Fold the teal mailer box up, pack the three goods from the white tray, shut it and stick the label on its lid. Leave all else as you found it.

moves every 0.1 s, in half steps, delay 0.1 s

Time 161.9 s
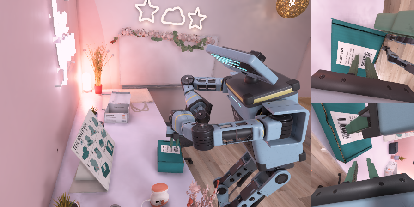C523 R545683543431572501428431500030e568614607 L542689517499600500600501499020e561621443

R494490580498500467500e554452583 L503528501
R503496543498500482500 L501520497
R500500515 L501518497
hold
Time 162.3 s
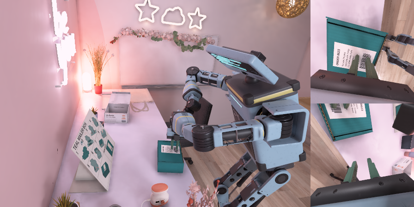C523 R543681557447585500415447501030e578603627 L543692517499600501600501499020e561623443

hold
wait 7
R496500501
hold
hold
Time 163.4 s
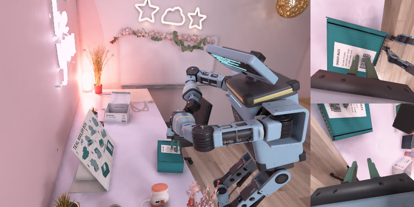C523 R543681557447585500415447501030e579603627 L543692517499600501600501499020e561623443

hold
L508478498499500496506
L513438489499500496513
L517414461e497450453
L526424424500500500506e506450420
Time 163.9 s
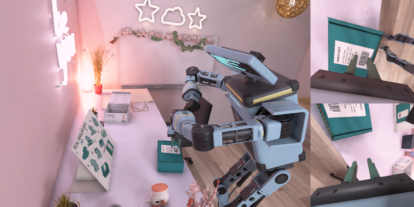C523 R542681557447585500415447501030e579603627 L544686516500600500600500499033e561620441

L530442398
L530458383499500498507
L531466379
L530468383499500498504
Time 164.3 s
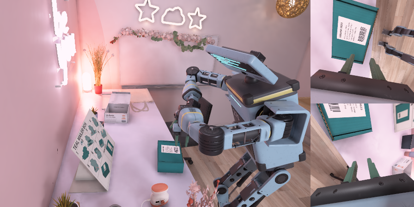C523 R543681557447585500415447501030e579603627 L550672496500600500600500499046e565612420

L527474401e550478408
R500502500 L520480426
L508490460
L502498487
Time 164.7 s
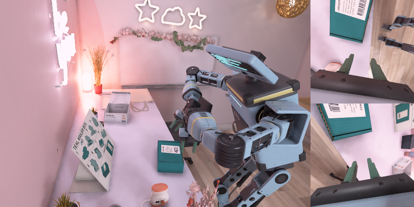C523 R543681557447585500415447501030e579603627 L555666475500600500600500499050e575608401

hold
hold
hold
hold
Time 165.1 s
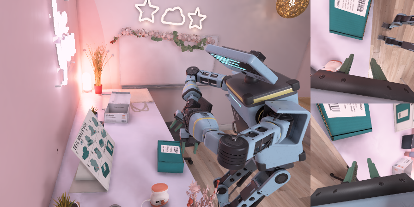C523 R543681557447585500415447501030e579603627 L556666474500600500600500499050e576608399

L500502500
hold
hold
R500500500
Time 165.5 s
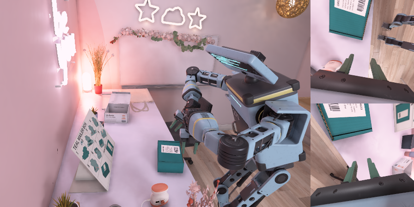C523 R543681557447585500415447501030e579603627 L556666474500600500600500499050e576608399

hold
hold
hold
hold
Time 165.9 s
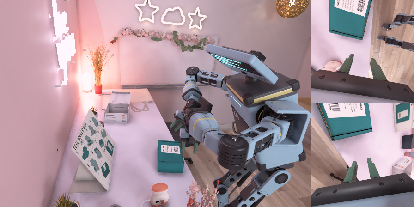C523 R543681557447585500415447501030e579603627 L556666474500600500600500499050e576608399

done
